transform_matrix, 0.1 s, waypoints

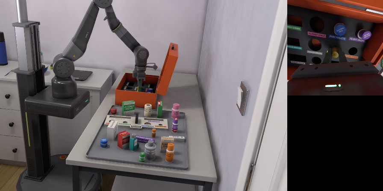R 478 149 898, 0 0 -100, 35 -93 0, 22. Camera 800 -1412 1511, -17 91 -38, 98 21 6
matrix: 0.935 0.355 0.003 0.478 0.355 -0.935 0.003 0.149 0.004 -0.002 -1.000 0.898; gripper: 0.022

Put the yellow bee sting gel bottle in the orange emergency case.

matrix: 0.935 0.354 0.006 0.478 0.354 -0.935 0.001 0.149 0.006 0.001 -1.000 0.898; gripper: 0.027
